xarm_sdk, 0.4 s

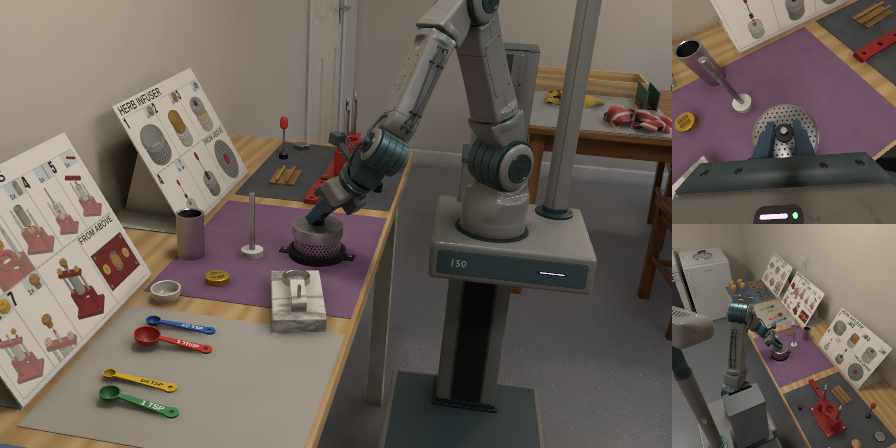R 313 -355 85, -32 -59 -74, -87 49 -1, 25. Base. Camera 1668 -103 651, -91 -14 -39, -17 98 4
arm.set_servo_cartesian([313.3, -355.3, 85.4, -179.5, -42.3, -119.6])
arm.set_gripper_position(190)
base.move(0.0, 0.0, 0.0)

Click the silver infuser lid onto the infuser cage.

arm.set_servo_cartesian([313.4, -355.5, 80.2, -179.5, -42.3, -119.6])
arm.set_gripper_position(362)
